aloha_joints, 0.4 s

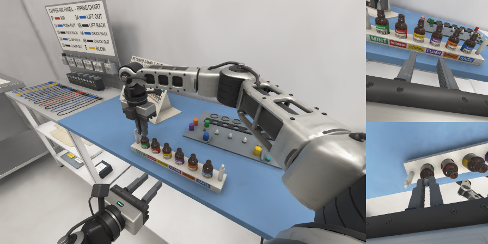R joints 94 28 -93 69 -86 90 105, 553 -174 99, 1 0 -100, -91 -42 -1, 11. L joints 46 28 -86 113 -16 -22 -114, 382 -123 45, 43 -88 -17, -90 -44 0, 41. Torso joints 391. Base. Camera 110 -50 424, 69 -47 -55, -57 -82 0
[0.806, 0.491, -1.496, 1.974, -0.276, -0.379, -1.995, 0.37, 1.645, 0.494, -1.629, 1.200, -1.507, 1.563, 1.839, 0.10, 0.391, 0.000, 0.000, 0.000]

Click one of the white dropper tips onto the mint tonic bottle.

[0.811, 0.492, -1.498, 1.977, -0.271, -0.382, -1.995, 0.37, 1.650, 0.490, -1.629, 1.196, -1.499, 1.578, 1.838, 0.00, 0.390, 0.000, 0.000, 0.000]
